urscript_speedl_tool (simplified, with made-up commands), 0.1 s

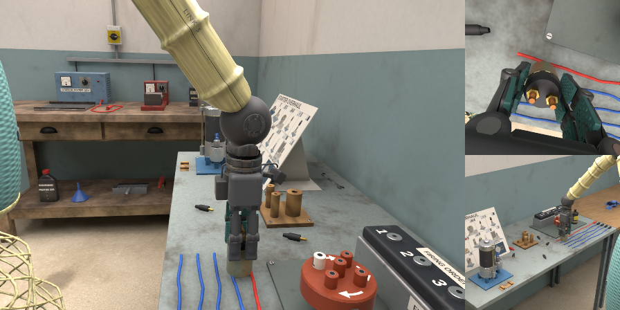R 24 326 523, 0 100 0, 13 0 -99, 47. Base. Camera 392, 1 29 96, 100 -3 0

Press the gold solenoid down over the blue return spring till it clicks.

speedl(in_tool([0.002, -0.005, -0.126, 0.00, 0.00, 0.00]), a=5)
rq_move(170)
set_base([0.000, 0.000, 0.00])
